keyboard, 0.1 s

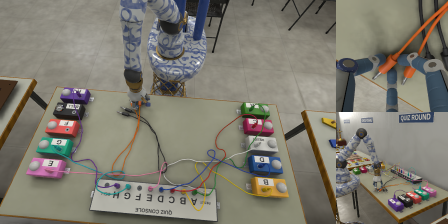R -130 830 519, -2 100 6, -98 -1 -18, 22, tips 0 -20 145, 16 10 145, -15 9 144. Base. Camera 844, 3 87 49, 100 -3 0

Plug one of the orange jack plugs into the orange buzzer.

> r1 x1
